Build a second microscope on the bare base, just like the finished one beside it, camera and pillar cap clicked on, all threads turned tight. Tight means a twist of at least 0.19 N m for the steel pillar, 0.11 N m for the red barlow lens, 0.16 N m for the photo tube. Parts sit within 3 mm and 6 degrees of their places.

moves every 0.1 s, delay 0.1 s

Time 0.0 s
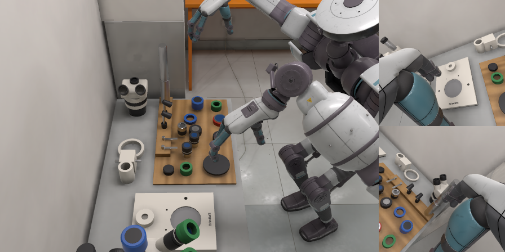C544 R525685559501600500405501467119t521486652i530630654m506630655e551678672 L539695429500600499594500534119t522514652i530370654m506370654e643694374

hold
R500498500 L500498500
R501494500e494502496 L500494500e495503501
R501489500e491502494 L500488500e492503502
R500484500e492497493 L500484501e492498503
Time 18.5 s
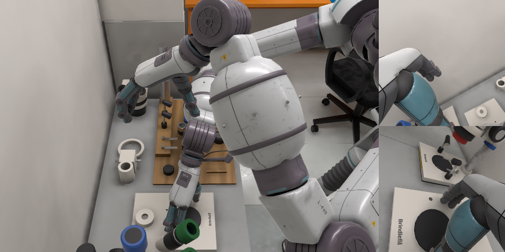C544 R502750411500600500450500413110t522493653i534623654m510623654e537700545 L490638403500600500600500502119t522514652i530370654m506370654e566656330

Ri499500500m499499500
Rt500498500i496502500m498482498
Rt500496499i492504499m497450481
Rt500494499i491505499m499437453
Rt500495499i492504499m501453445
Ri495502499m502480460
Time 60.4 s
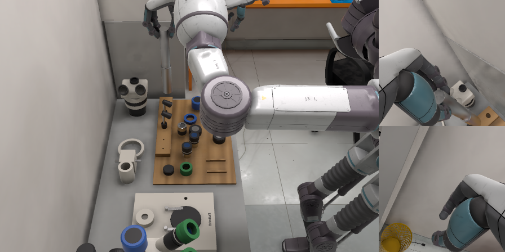C544 R546713622483599503403483516015t522533654i523583655m509555593e694665633 L483664527500600501598500482022t521466653i535425655m509424654e525646413

L497486436499488499500e508467445
L494493436500487498500e511477447
L491499436500486498500e511491451
L489503437500486499500e511501455
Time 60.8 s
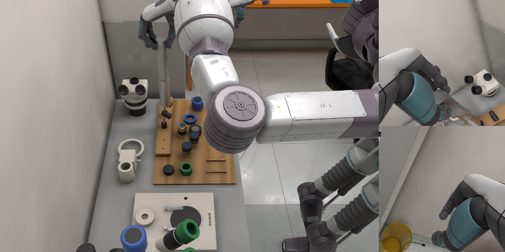C544 R546713622483598503403483516015t522533654i523583655m509555593e694665633 L481661501501600502600499500022t521466653i535425655m509424654e529637390

L488506437499486499500e512505457
L487505438499486499500e514505459
L487507438499486499500e515506460
L488508438499486500500t505471490i496518493m499512495e516506461
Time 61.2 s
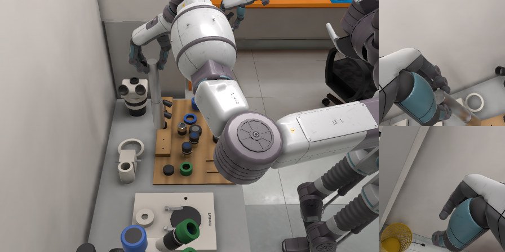C544 R546713622483599503403483516015t522533654i523583655m509555593e694665633 L476664475501600502598498520022t521466653i535425655m509424654e535640373

L489509438499486500500e517506463
L489508438499486500500e518506464
L490509439499486500500e519506466
L492510438499485500500e520506467
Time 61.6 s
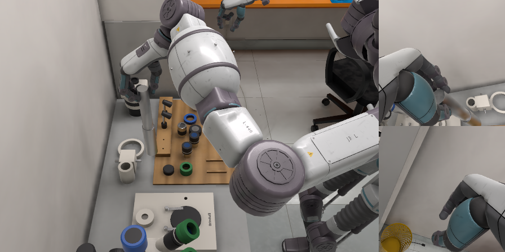C544 R546713622483599503403483516015t522533654i523583655m509555593e694665633 L471669449501600501592499539021t521466653i535425655m508424654e543644357

L494508438499485500500e521504468
L496510438499485500500e521506470
L499511439499485500500e522506471
L501510442499484500500e522505473
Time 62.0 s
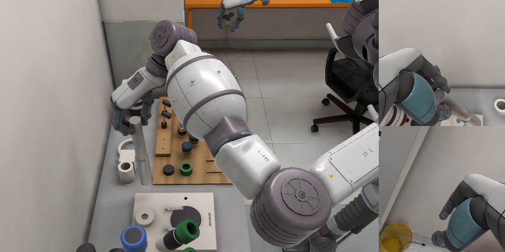C544 R546713622483599503403483516015t522533654i523583655m509555593e694665633 L469674423500600501581499558021t521466653i535425655m508424654e552646344

R501500500 L503513453499485500500e518501479
L504515468499488500500e514494484
L504515484499493500500e508494491
L502513496499496500500e503499496
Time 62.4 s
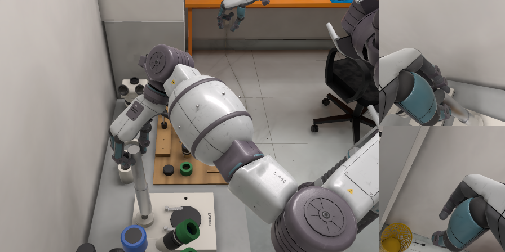C544 R546713621483599503403483516015t522533654i523583655m509555593e694665633 L470681408500600500570500571021t521466653i535425655m508424654e558646337

L501507502t506471491i496519493m500511495e500502500
L500501502e499500501
Le500498500
hold
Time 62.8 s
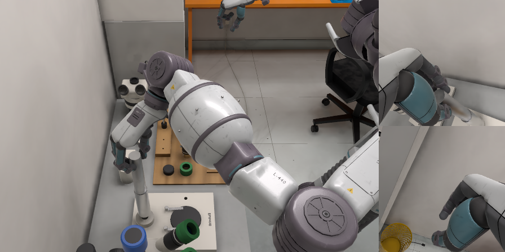C544 R546713622483599503403483516015t522533654i523583655m509555593e694665633 L470684408500600500569500572022t522466653i535425655m509424654e558647337

hold
hold
L501496501
hold
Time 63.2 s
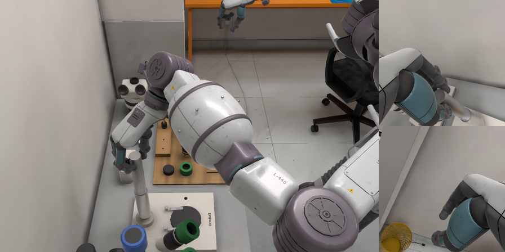C544 R546713622483599503403483516015t522533654i523583655m509555593e694665633 L470684408500600499569500572022t522466653i535425655m509424654e558646337

hold
hold
L502497500
L502497500499500501500
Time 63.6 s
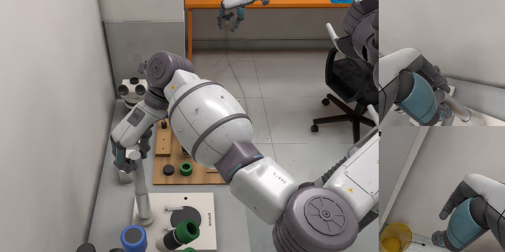C544 R546713622483599503403483516015t522533654i523583655m509555593e694665633 L470684408500600499569500572022t522466653i535425655m509424654e558646337

hold
hold
hold
L500498500
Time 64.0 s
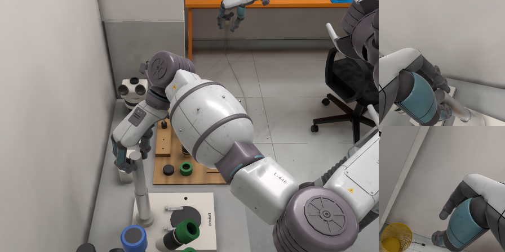C544 R546713622483599503403483516015t522533654i523583655m509555593e694665633 L471684408499600499569502572022t522466653i535425655m509424654e558646337

L500499500499500501500
L501501500
L501501501
L501500500
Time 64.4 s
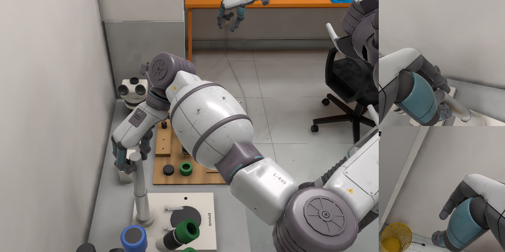C544 R546713622483599503403483516015t522533654i523583655m509555593e694665633 L470685408499600498569503572022t522466653i535425655m509424654e558647337

L500500500
L501500500i495520492m499510496
L501501501
hold
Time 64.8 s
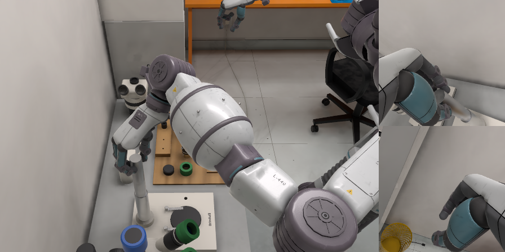C544 R546713622483599503403483516015t522533654i523583655m509555593e694665633 L470686408498600498569503572022t521466653i534424655m508424654e558648337

hold
L501498500500510500500t506472491i497520492
L500498500500521500500t506474492i497519493m500509497
L500498500500532501500t505475493m501508497e524500477
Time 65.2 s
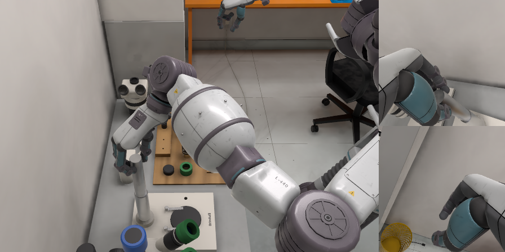C544 R546713622483599503403483516015t522533654i523583655m509555593e694665633 L470686408499600498579503562022t522466653i534425655m508424654e561648334

L501498501500539501500t505476493i497518493
L500498501501543500500m500507497e532502472
L500498501501544500500t504477493
L500498501501544501500
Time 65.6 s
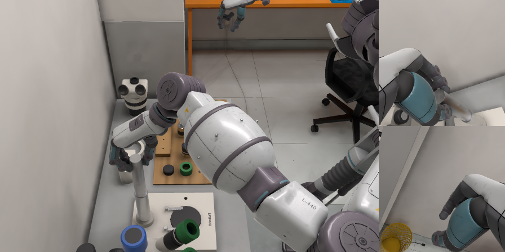C544 R547713621483599503403483516015t522533654i523583655m509555593e694665633 L470686408498600498600502508022t522467653i535425655m509424654e572649324

L500498501501543501500e521504485
L500498501502542500500
L500498501502541500500t504478494i496517494m500506498
L500498502501540500500
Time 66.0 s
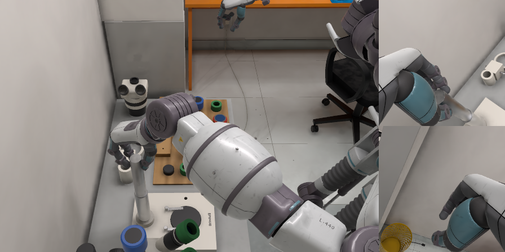C544 R547713622483599503403483516015t522533654i523583655m509555593e694665633 L470686408497600500586502449022t522467653i534425655m508424654e578651320

L500498502501539500500e492506506
L500498502501535500500
L500498501501527500500
L500498502500517500500
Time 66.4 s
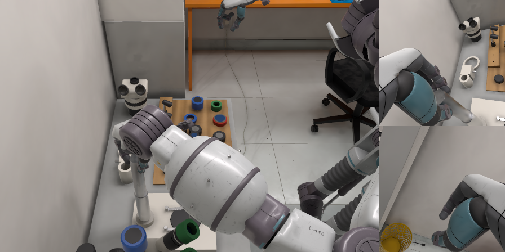C544 R546713621483599503403483516015t522533654i523583655m509555593e694665633 L470686409497600502552503415022t523467653i534425655m508425655e574654323

hold
L500497501500502499500
hold
Lt501477494
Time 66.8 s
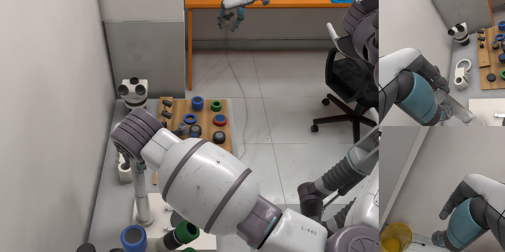C544 R547713622483599503403483516015t522533654i523583655m509555593e694665633 L470686409498600502546503411022t523467653i534425655m508425655e573654324

Lt501478494i497516494m500505498
L501500502t500490498i499508498m500502499
Lt501500500i500499500m500501500
L500500501t501500500m500499500
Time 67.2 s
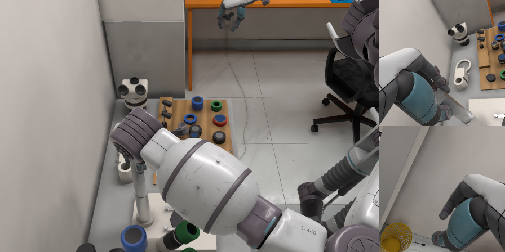C544 R547713622483599503403483516015t522533654i523583655m509555593e694665633 L470686409498600502546503411024t522468654i534424656m508425655e573654324

L500500501t501500500
Lt501500500i500499500m500498500
Lt500501500i500498500m500498500
Lt500504500i500494500m500494500
Lt500507499i500489499m500490500
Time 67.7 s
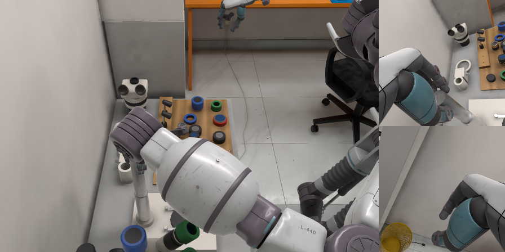C544 R547713622483599503403483516015t522533654i523583655m509555593e694665633 L470686409498600502546503411028t523471654i534422656m508422655e573655324

Lt499505499i500491499
Lt499501499
Lt499497500i500499500m501498500
Lt499496500
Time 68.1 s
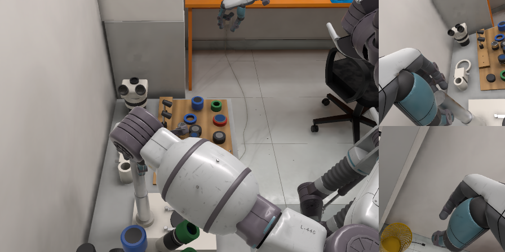C544 R547713622483599503403483516015t522533654i523583655m509555593e694665633 L470686409498600502546503411042t522475653i534412655m509413655e573655324

L500500500500494500500t500496500
L500500500500484500500
L501499499499473500500t500499500e511489491
L501499499499465500500
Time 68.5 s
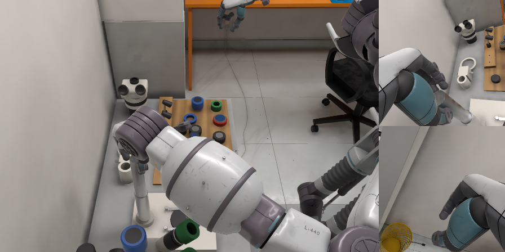C544 R546713622483599503403483516015t522533654i523583655m509555593e694665633 L470687409498600501564502423039t522472653i534413655m509412655e576653322

L501499500500461500500
L501499500500460500500
L500500500500460499500
L500500501500458499500
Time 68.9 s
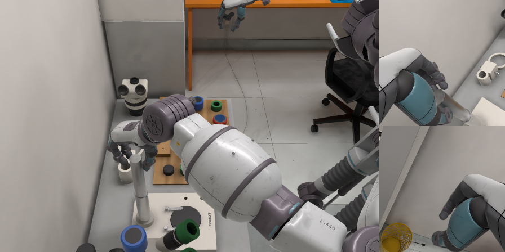C544 R547713622483599503403483516015t522533654i523583655m509555593e694665633 L470686409499600500595501469039t522472653i534413655m509412655e577650321

L500500500499455499500
L500499500499453500500
L500499501499453500500
L500500501499454499500e466495530
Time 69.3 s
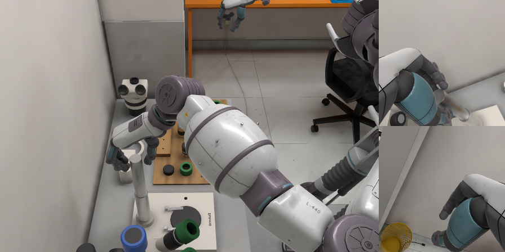C544 R547713622483599503403483516015t522533654i523583655m509555593e694665633 L471686409499600501594500534039t522472653i534413655m509412655e568649327

L500500501498454499500
L500500501498454499500e465484536
L500502501498454498500e469468535
L500499500499453499500e472455537
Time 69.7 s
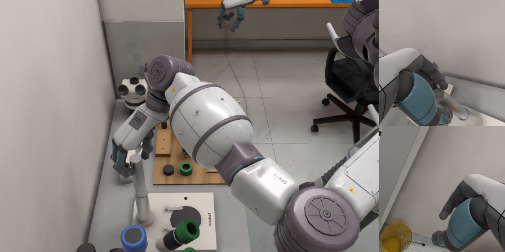C544 R546713622483599503403483516015t522533654i523583655m509555593e694665633 L471686409499600501555499584039t522472653i534413655m509412655e555642340

L500499500499453499500e476449539
L500499500498453499500e480446541
L500498500498455498500e484449541
L500499499499464498500e488463534
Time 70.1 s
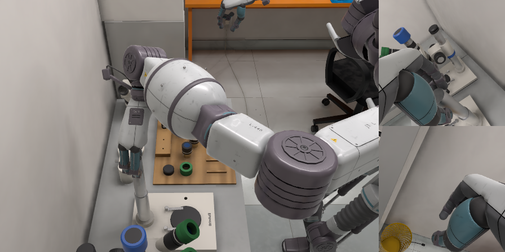C544 R547713622483599503403483516015t522533654i523583655m509555593e694665633 L471686409499600500492499600039t522472653i534413655m509412655e547622356

L500498499499474499500e493477523
L501499499500486499500
L501500499500495499500
hold
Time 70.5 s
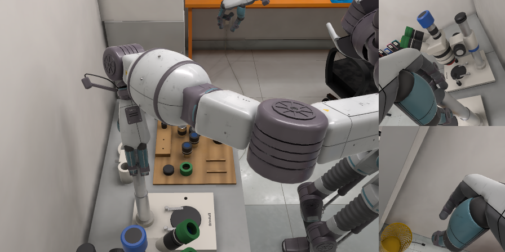C544 R547713622483599503403483516015t522533654i523583655m509555593e694665633 L471686409500600500468500595039t522472653i534413655m509412655e545617361

hold
hold
hold
L499501500
